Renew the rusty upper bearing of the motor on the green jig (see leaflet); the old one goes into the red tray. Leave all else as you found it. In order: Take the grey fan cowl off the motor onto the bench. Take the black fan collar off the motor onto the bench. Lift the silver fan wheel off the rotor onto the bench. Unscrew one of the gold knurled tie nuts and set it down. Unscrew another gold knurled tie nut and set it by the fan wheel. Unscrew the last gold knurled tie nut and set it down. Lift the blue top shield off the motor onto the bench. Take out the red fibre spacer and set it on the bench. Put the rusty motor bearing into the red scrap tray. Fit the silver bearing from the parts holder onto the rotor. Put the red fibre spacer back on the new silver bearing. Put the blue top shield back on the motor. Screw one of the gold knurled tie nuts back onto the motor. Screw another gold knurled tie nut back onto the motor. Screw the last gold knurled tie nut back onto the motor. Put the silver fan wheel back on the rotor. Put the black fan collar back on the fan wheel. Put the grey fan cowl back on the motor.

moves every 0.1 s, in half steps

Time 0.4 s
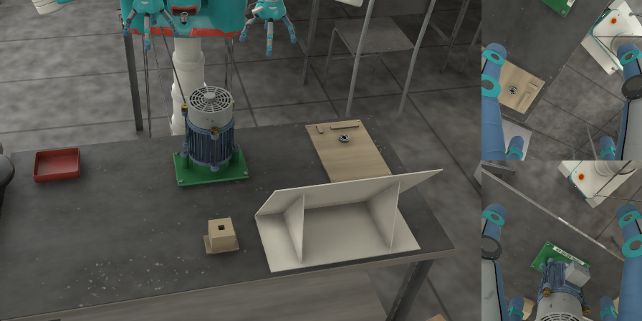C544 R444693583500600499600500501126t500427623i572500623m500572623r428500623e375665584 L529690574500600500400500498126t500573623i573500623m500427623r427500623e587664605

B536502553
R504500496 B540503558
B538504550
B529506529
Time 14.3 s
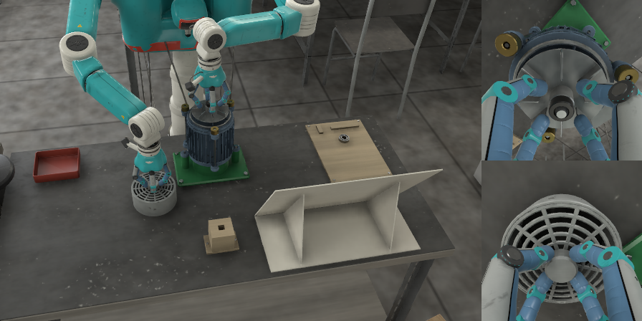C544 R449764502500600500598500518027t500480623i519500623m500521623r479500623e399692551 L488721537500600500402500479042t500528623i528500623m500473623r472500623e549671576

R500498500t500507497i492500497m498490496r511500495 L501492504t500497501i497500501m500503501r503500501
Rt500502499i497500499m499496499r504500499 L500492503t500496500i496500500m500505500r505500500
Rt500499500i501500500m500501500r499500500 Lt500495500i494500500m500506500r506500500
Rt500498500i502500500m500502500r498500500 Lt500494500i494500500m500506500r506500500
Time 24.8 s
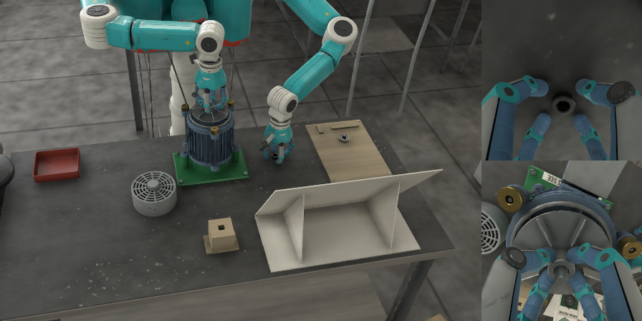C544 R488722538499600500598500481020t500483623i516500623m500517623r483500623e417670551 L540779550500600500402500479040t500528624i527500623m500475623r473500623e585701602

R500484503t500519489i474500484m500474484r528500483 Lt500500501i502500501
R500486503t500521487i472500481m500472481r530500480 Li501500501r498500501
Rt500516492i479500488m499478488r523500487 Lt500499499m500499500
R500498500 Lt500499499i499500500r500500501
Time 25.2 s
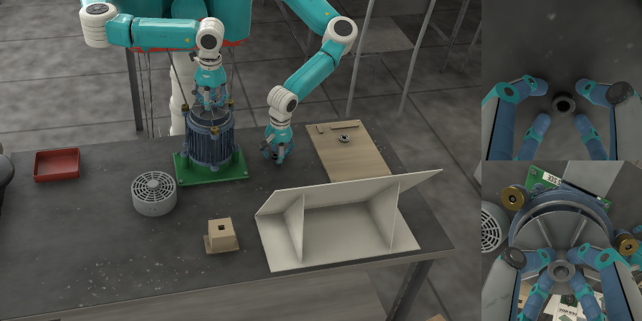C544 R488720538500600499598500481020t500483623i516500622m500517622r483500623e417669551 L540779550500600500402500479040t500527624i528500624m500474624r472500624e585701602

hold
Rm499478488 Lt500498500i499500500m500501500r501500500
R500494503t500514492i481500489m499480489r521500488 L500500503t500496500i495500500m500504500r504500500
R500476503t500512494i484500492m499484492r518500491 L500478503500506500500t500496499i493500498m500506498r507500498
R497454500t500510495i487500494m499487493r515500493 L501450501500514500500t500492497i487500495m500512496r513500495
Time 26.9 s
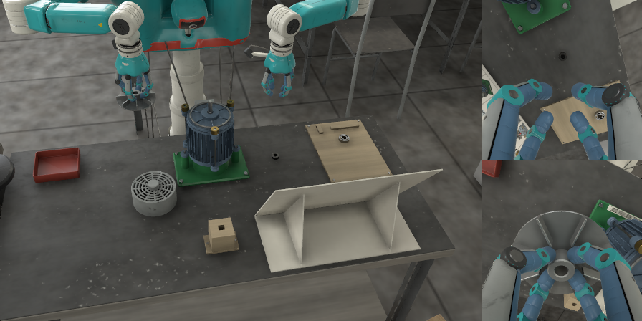C544 R436708530500600499598500481021t500483623i517500623m500517623r483500624e368664554 L533715550500600500451500587031t500522623i522500623m500478623r478500623e588666598

R433570490i490499495m499490495r512499495 L402468502501568499500
R456586493 L397488502500562500500
R477594497 L397502505500560500500
R492598500 L404512503499560501500
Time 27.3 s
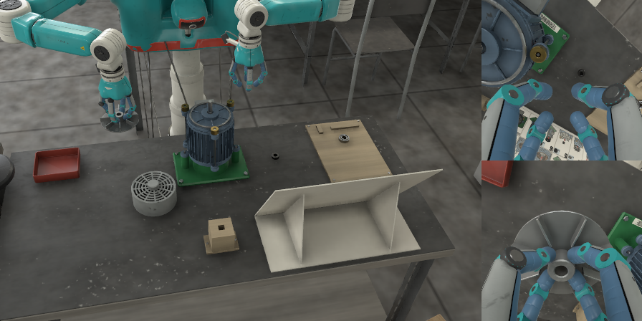C544 R425726527500600499598500481021t500483623i517500623m500517623r482500624e359673558 L511711550501600501498499600031t500522623i522500623m500478623r478500623e573666586

R499602501 L435526503499550501500
R500602503e508548500 L470536502500536500500
R501600504 L494524503500518500500
R500598503500500500500 L499506504
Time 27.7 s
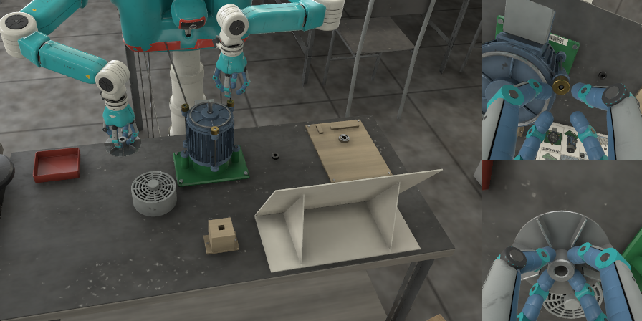C544 R425749527499600499598500481021t500483623i517500623m500517623r482500624e361684558 L502718550501600500526499597031t500522623i522500623m500478623r478500623e567669582

R499600501
R500594503t500507497i491499496m499490496r512499495 L499498501
R500576503i491499496m499490496r512499495
R499552501i491499496m499490496r512499495
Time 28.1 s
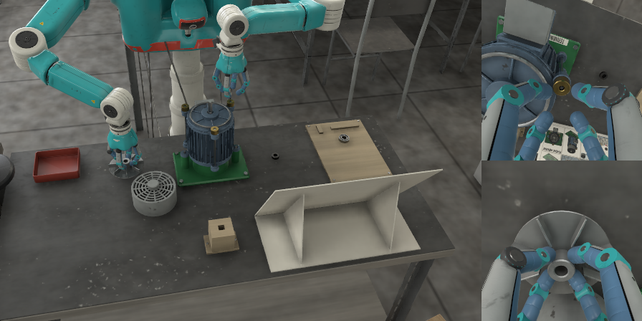C544 R425770527499600500598500481021t500483623i517500623m500517623r482500624e364695559 L502718550500600500526500597031t500522623i522500623m500478623r478500623e567669582

R499524501i490499496m499490495r512499495
R501504501i490499496m499490495r512499495
Ri490499496m499490495r512499495
Ri490499496m499490496r512499495
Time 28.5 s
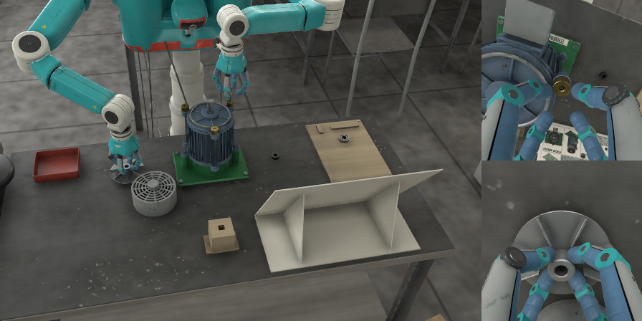C544 R425773527499600500598500481021t500482623i517500623m500517623r483500624e364697559 L502718550500600500526500597031t500522623i522500623m500478623r478500623e567669582

Rt500509496i489499495m499488495r513499494 L500500503
R499502501t500510496i487499494m499487494r515499493 L500520500
R499510501i487499494m499487494r515499493 L499542499
R500514503i487499494m499487494r515499493 L499544499500502503500
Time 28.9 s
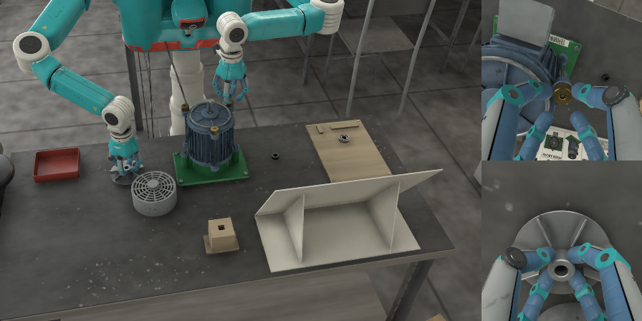C544 R425775527499600500598501481021t500483623i517500623m500517623r483500624e365698560 L502724550500600500526500597031t500522623i522500623m500478623r478500623e567672582

R501510501t500510495m499487493r515499492 L500534500
R501504501i487499494m499487493r515499492 L500518503500500500500
Ri487499494m499487494r515499493
R499498501i487499494m499487494r515499493 Lm500499501
Rt500507497i490499496m499490496r511499495 Lt500495500i496500500m500502501r504500500
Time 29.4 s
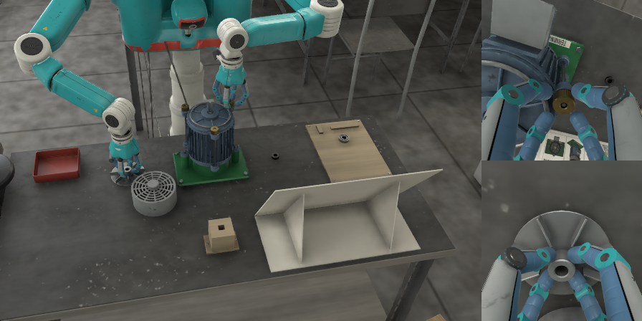C544 R425777527500600500598500481021t500483623i517500623m500517623r483500623e365699560 L502727549499600500526500596030t500522623i522500623m500479622r478500623e567675582

Rt500502499i497500499m500496499r504500499 Li495500500m500503501r505500500
Rt500499500i501500500m500501500r499500500 Lt500495500i495500500r505500500
Rt500498500i502500500m500502500r498500500 Lt500498500i495500500m500504501r505500500
Rt500497500i503500500m500503500r497500500 Lt500500499i495500500m500504501r505500500
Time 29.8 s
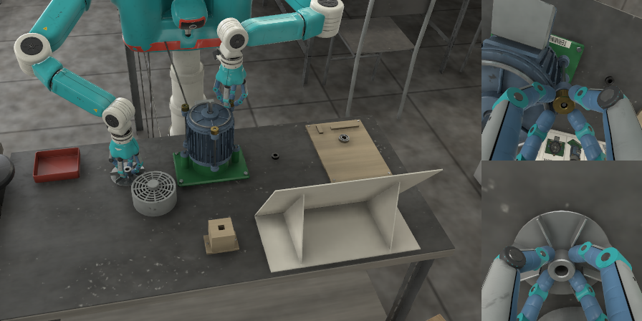C544 R425777527500600500598500481024t500481624i519500623m500519623r481500624e365699560 L502727550499600500526500596024t500518624i517500623m500481623r482500624e567675582

Rt500496500i504500500m500504500r496500500 Li495500500m500504501r501500500
Rt500494500i507500500m500507500r493500500 Li499500499m500505500
Rm500505500 Li498500499m500501500r503500499
Ri504500500 Lt500496498i493500496m500505497r509500496
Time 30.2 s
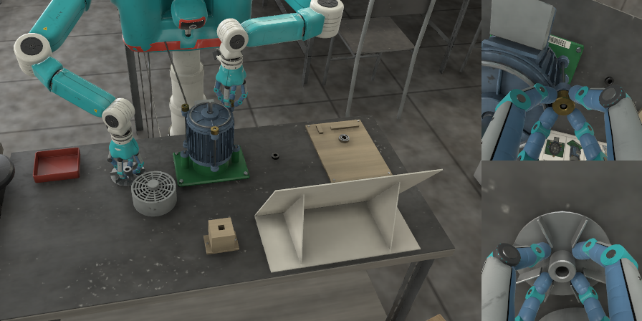C544 R425777527499600500598500481035t500476623i524500623m500524623r476500624e365699560 L502727550500600500526500596020t500519623i516500624m500486624r483500624e567675582

Rr499500500 Lt500492497i488500494m500510494r514500494
L500498503t500490496i485500493m500513493r516500492
Lt500492497
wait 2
Lt500494497i488500494m500510495r513500494
R500484503 L500498503500474500500t500491496i484500492m500514493r517500492
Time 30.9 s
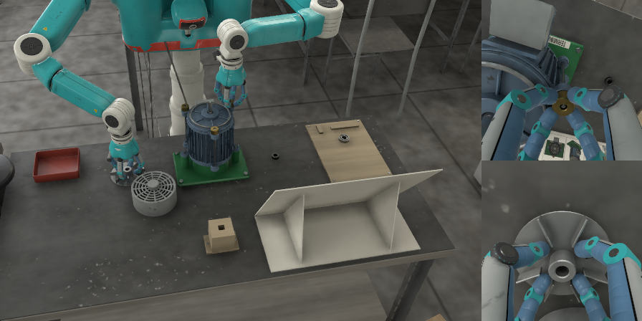C544 R425777527499600500598500481037t500475623i526500623m500525623r474500624e365699560 L502728550500600500524500597017t500517622i514500623m500486622r484500623e567675582

R500462503 L500498503500430500500t500489495i481500490m500517491r520500489
R500446500500506500500t500503499i496500499m500496499r505500498 L500496503500400500500
R499442501500518500500t500509497i488500496m500488496r513500495e489468494 L500496503500390500500t500487493i479500487m500519489r523500487
R500442503500528500500t500503499i496500499m500496499r505500499 L500498503500388500500t500485492i476500485m500521487r525500485
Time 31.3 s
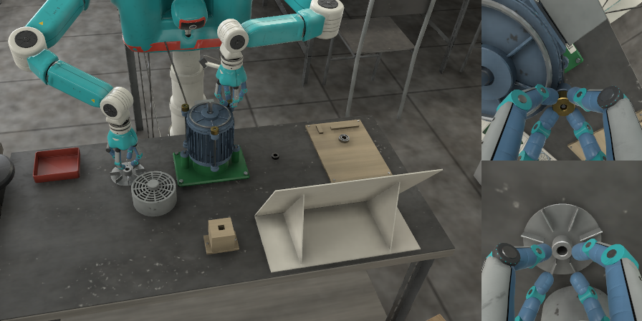C544 R425766527500600499596500472027t500480622i520500622m500519622r481500621e363694559 L502728549500600500454500589017t500517622i514500623m500487622r484500623e567675583

R500438503500532500500t500508497i488500495m500488495r512500495 L497498503500388500500t500487494i479500488m500519489r523500487
R500436500500534500500t500497501i504500502m500504502r495500502 L497496503500388500500t500486492i477499486m500521487r525499485
R499436501500536500500i504500502r495500502 L497496503500388500500t500484491i475499484m500523485r527499483
R500436503500536500500t500496502 L497496503500388500500i475499484
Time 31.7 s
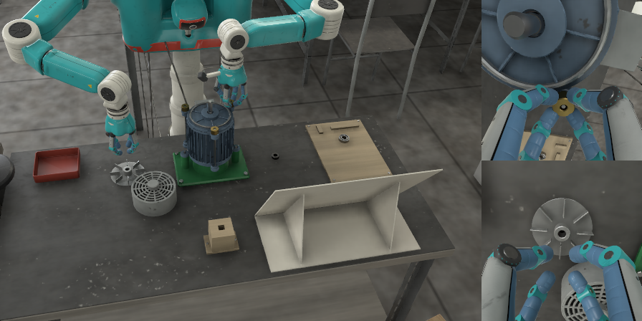C544 R425753528499600500586500448028t500479622i520500622m500520622r480500622e361688558 L503728550500600500403500525016t500516622i514500623m500487622r484500623e567676583

R499436501500534500500 L496496501500388500500i475499484
R499436501500534500500 L496496501500388500500i475499484r527499483
R500436500500536500500 L496496501499388501500
R499438501501536499500 L494496500499388501500
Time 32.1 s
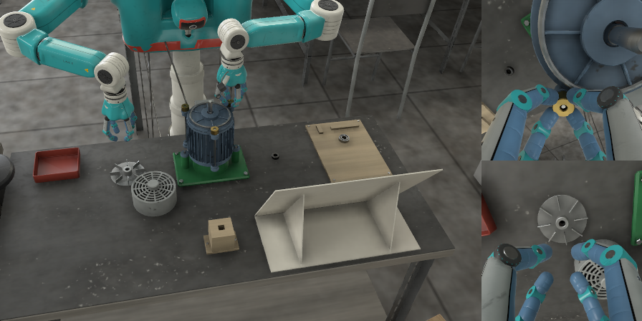C544 R425739527499600500569500428031t500478623i522500623m500522623r478500623e360682558 L503728550500600500416500446016t500516622i514500623m500487622r484500623e567677583

R499438501500534500500 L494496500500388500500
R499438501500534500500e500466497 L496496499500388500500
R500436500500534500500 L496496499499388501500
R500436500500534500500 L496496499499386501500
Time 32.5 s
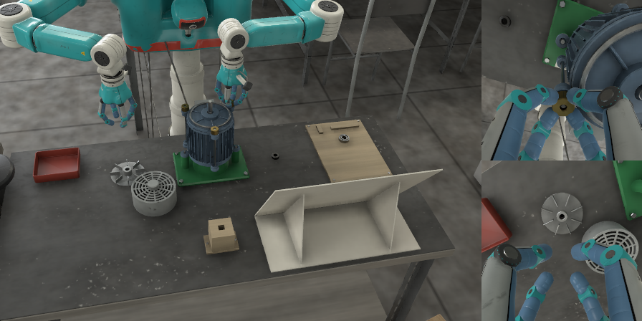C544 R425726528500600500548500413031t500478623i522500623m500522623r478500623e359675558 L503728550500600500484500401016t500516622i514500623m500487622r485500623e567678583

R500438500500536500500 L496496496500386500500i475499483r527499482
R499438501500536500500 L496496496500388500500i475499483r527499482
R497440503500534500500 L497496497500388500500i475499483r527499482
R493446507500534500500 L499496496500388500500i474499483r526499483
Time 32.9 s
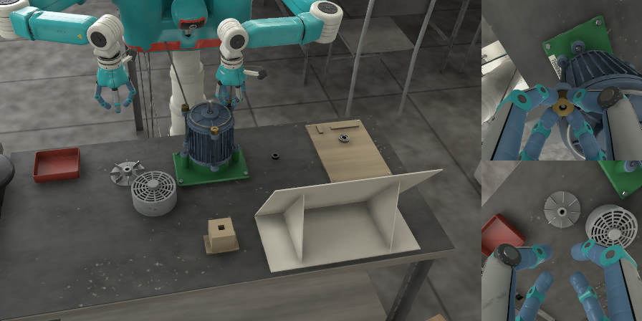C544 R425713528500600500524500403031t500478623i522500623m500522623r478500623e359669558 L502728550500600501562501422016t500516622i514500623m500487622r485500623e567679583

R486452511500534500500 L499496496499388499500i474498483r526498483
R479464518500534500500 L500496497497412500500t500492496i486499493m500512494r514499493
R473474524500534500500 L500494497499458501500t500501500i499500500m500501500r501500500
R470484527500530500500 L500494497500514500500t500501500i501500500m500499500r499500500
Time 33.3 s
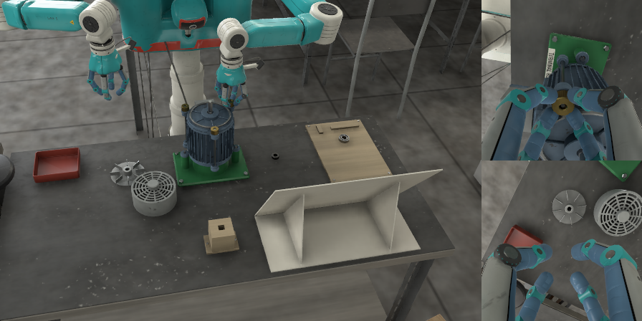C544 R420706532500600499498499400031t500478623i522500623m500522623r478500623e355665560 L502727550499600500591501459019t500518623i516500624m500486623r484500624e567680583

R473492524500524500500 L500494497499568499500t500502500i502500500m500497500r497500500
R483496517500514500500 L501494499499602499500t500503499i503500499m500497499r496500499
R493496507500506500500 L503494500500612500500t500503500r496500500
L501494501500612500500t500501500m500498500
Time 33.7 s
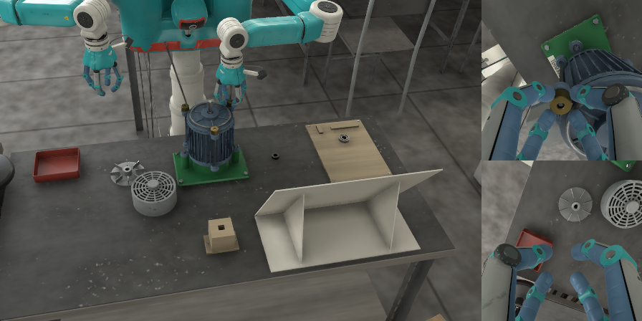C544 R417706535500600499489499401031t500478623i522500623m500522623r478500623e351664563 L502727550500600501541501409025t500521622i519500623m500482623r481500623e567678583

L500496500499612501500
R500498503 L499498501499612501500t500499500
L500498503500612500500
L500498503499612499500
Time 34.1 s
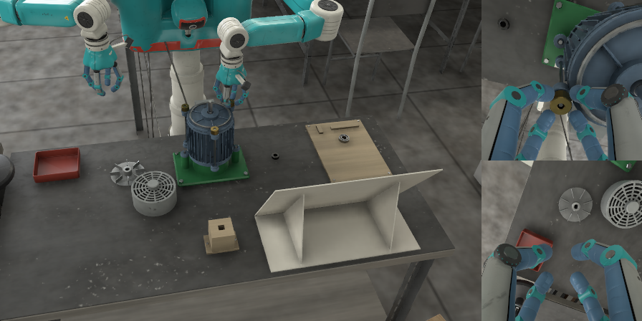C544 R417706535500600499489499401031t500478623i522500623m500522623r478500623e351664563 L502727550500600500460500408025t500520622i519500623m500481623r480500623e567677583

L500498503499610501500i503500500m500498500r498500500
L500496503500610500500t500501500
L501496501500612500500t500501501m500497500
L499496501499612501500t500502501
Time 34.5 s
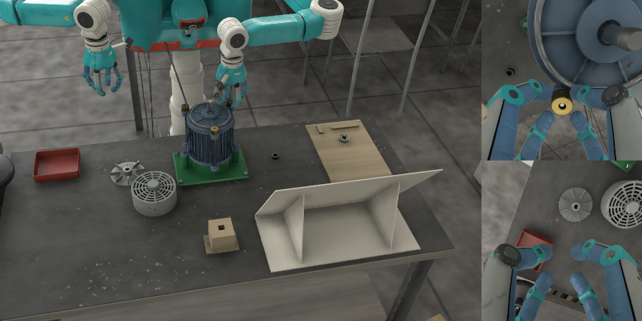C544 R417706535500600500489499401031t500478623i522500623m500522623r478500623e351664563 L502727550500600501406500467028t500521623i522500623m500479623r478500623e567676583

L499498501499612501500
L500498503499612499500
L501498501499612499500
L501498501500612500500
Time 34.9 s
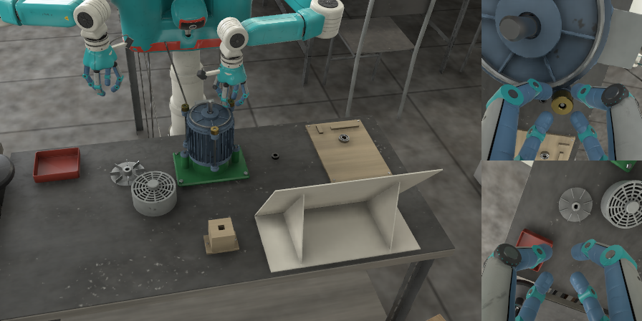C544 R417706535500600500489499401031t500478623i522500623m500522623r478500623e351664563 L502727550500600500412500548030t500522623i522500623m500478623r478500623e567675583

L500498503500612500500
L500496503500612500500
L500496503500612500500
L501498501499610501500
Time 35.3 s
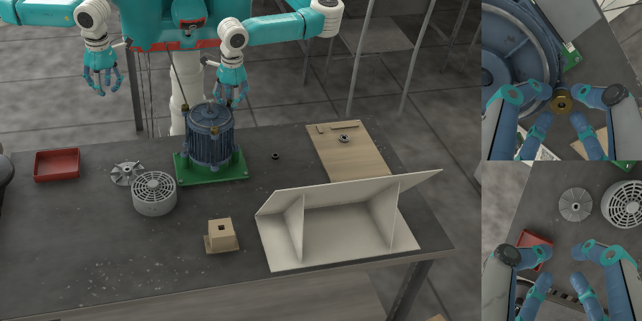C544 R417706535500600500489499401031t500478623i522500623m500522623r478500623e351664563 L502727550500600500476500597030t500522623i522500623m500478623r478500623e567675583

L501500501499610501500
L499500501500588500500t500495500i496500500m500505500r505500500
L499500501500546500500
L499500501t500495500i495500500r505500500
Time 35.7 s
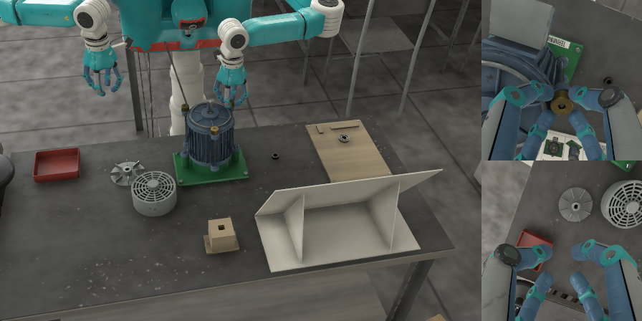C544 R417706535500600500489499401031t500478623i522500623m500522623r478500623e351664563 L502727550499600500527500596023t500518623i519500623m500482623r482500623e567675583

L500500503t500495500i495500500m500505500r506500500
Lt500498500i495500500m500505500r506500500
Lt500500499i497500500m500503500r506500500
Lt500495497i494500497m500506497r507500496
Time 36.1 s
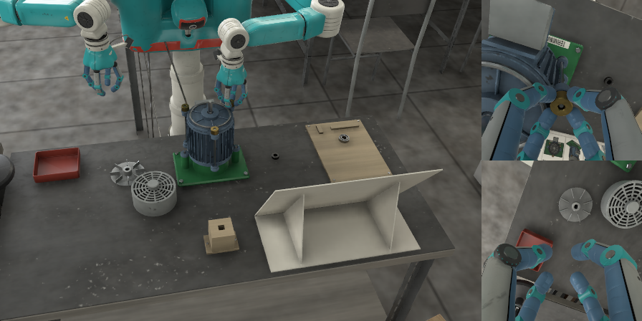C544 R417706535500600499489499401031t500478623i522500623m500522623r478500623e351664563 L502727550499600500526500596020t500517624i517500624m500484624r484500625e567675583

L500500500500476500500t500488494i484500491m500516491r516500490
L499498501500432500500t500482490i476500484m500524484r524500483
L499498501500400500500t500482490i475500484m500524485r525500484
L499496501500388500500
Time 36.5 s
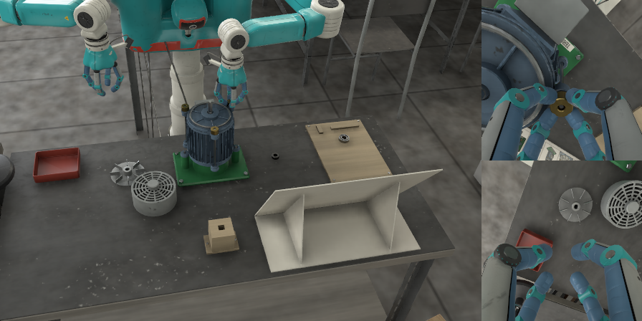C544 R417706535500600499489499401031t500478623i522500623m500522623r478500623e351664563 L503728550499600500473500596016t500515623i515500622m500485622r486500623e567675583

L499496501500388500500i476500485
L500496500500388500500
L500496500500388500500
L500496500500386500500
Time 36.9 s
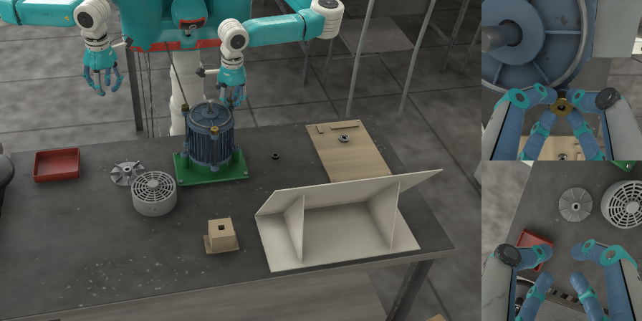C544 R417706535500600499489499401031t500478623i522500623m500522623r478500623e351664563 L502728550500600500411500545016t500515623i515500622m500485622r486500623e567676583

L500496500500386500500
L500496500500388500500
L500496500500388500500
L500496500500388500500
